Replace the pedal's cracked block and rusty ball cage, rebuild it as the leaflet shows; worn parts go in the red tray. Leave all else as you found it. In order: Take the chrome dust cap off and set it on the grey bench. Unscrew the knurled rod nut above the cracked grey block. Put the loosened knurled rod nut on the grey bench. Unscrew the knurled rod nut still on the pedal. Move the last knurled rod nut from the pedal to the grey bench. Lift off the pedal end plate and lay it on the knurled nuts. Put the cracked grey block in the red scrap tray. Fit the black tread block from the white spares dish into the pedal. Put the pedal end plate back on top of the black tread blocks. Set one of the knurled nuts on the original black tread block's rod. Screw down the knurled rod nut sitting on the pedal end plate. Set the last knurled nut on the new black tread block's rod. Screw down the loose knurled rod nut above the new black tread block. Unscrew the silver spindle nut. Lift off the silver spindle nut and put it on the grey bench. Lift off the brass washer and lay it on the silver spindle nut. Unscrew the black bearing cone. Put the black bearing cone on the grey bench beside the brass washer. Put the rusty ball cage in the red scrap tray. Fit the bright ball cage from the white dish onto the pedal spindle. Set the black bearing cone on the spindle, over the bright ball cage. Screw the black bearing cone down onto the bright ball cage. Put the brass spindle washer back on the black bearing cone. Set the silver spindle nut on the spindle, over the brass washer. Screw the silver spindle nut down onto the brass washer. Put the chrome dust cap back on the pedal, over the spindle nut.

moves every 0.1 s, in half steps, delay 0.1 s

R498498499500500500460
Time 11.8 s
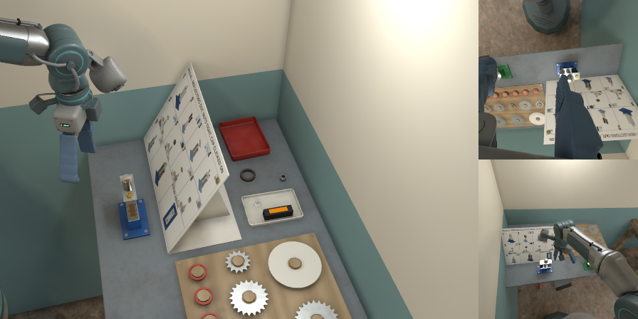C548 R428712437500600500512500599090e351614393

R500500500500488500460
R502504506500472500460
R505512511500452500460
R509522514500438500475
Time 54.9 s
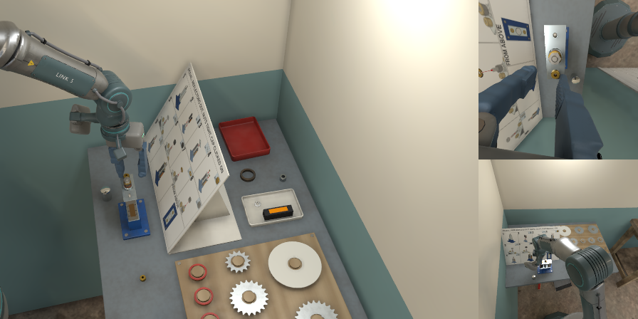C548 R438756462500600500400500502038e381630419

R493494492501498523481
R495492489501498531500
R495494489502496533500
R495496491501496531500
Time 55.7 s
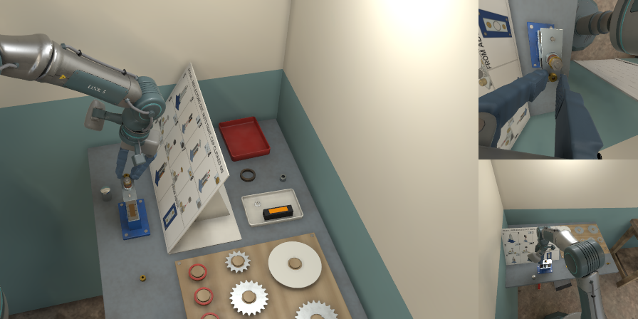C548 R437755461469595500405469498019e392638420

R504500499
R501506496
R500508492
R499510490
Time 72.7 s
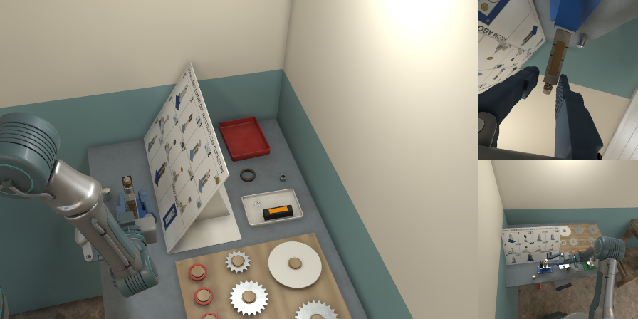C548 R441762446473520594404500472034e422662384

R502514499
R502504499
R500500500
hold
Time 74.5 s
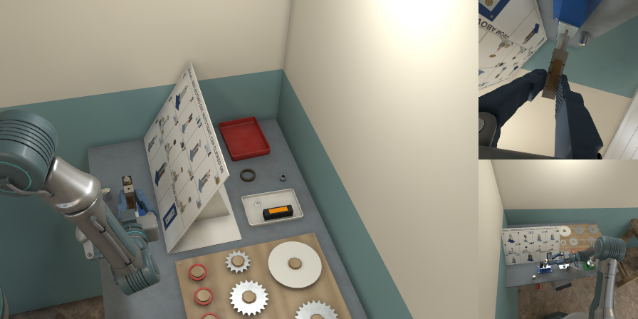C548 R441755446473521594404500473021e418656384

R500434500
R498444499
R486442496
R472434492
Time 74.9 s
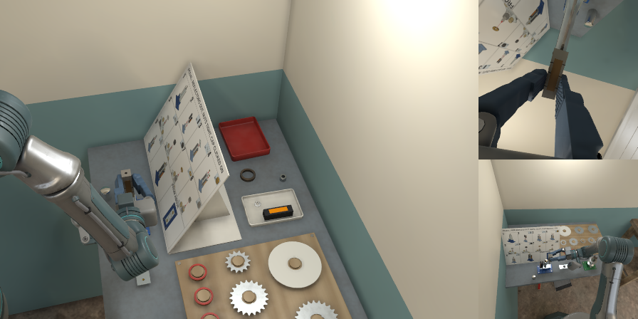C548 R441742446473521594404500472021e411647384

R459424490
R452420488
R454424487
R459434488
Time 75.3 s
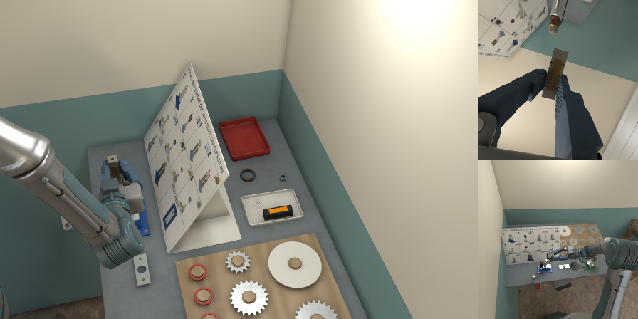C548 R434728444474521594404500473021e399635383

R467448489
R475460493
R484476496
hold
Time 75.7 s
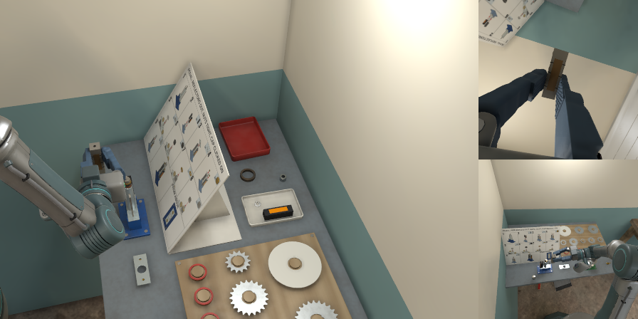C548 R427717442473521594404500473021e388628382

hold
hold
B503500500
B513501500
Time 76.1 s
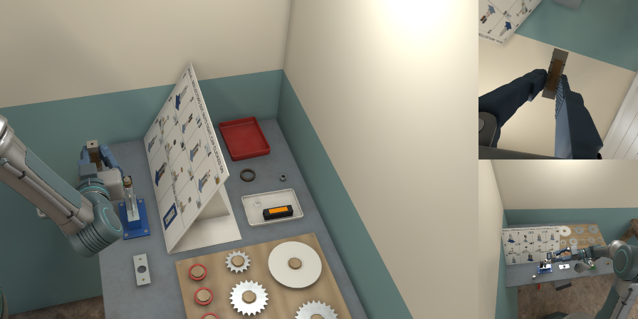C548 R427716442473520594404500472021e388627382

B526502500
B540503499
B551504499
B559505499
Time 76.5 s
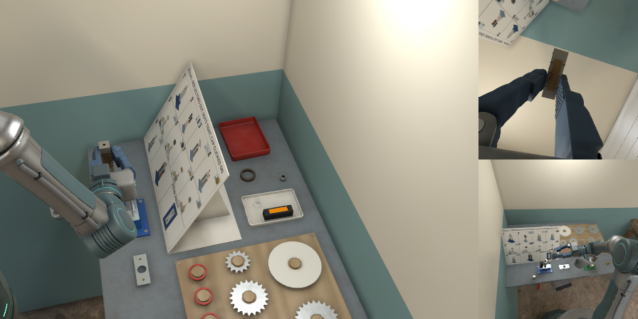C548 R439716441473521594404500473021e403628381

B562505500
B562505499
B559505499
B552504499
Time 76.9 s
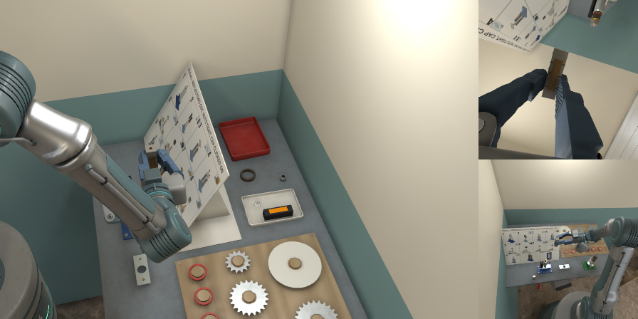C548 R461716440473520594404500473021e421627380

B542503500
B529502500
B514501500
hold
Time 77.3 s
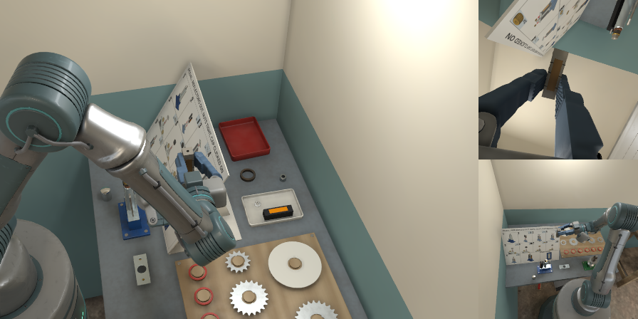C548 R480716439473520594404500473021e440627379

R494496500499502498500
R499498498
hold
hold
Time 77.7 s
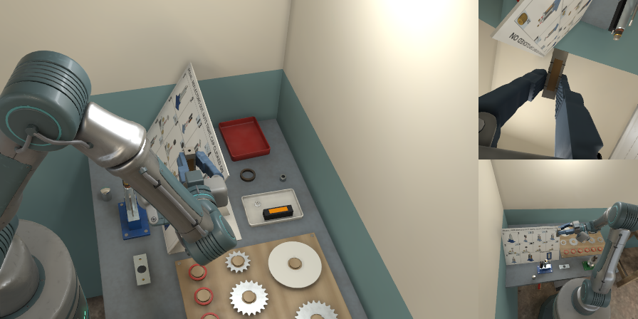C548 R479716439474521594404501473021e439627379

hold
hold
R504478520491488497500
R511460543479474494500
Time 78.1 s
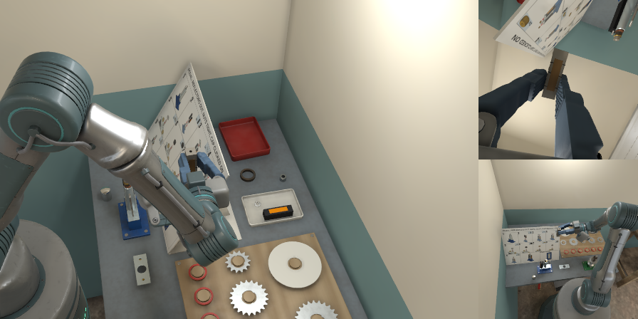C548 R480716439474521594404500473021e439627379

R520454571466458485500
R525462587462450478500
R532474597460444473500
R532484597461442470500
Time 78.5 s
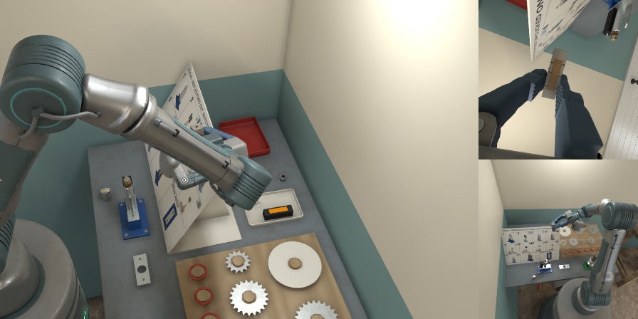C548 R483708451454543578414501449021e437626389

R534492596466442464500
R536496596469444459500
R538506595474444456500
R538514595478442455500
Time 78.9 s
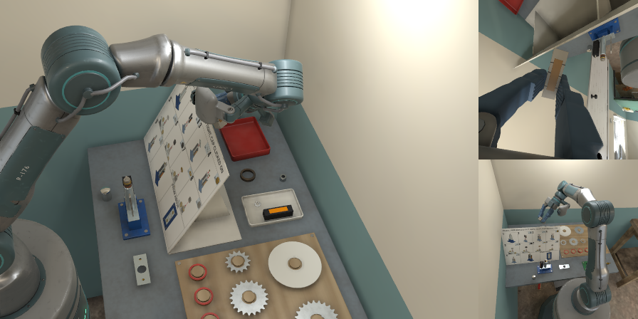C548 R491707471443571540443500418021e445635407

R540526596483440453500
R542536596489440449500
R544550595495442449500
R544560595499444448500
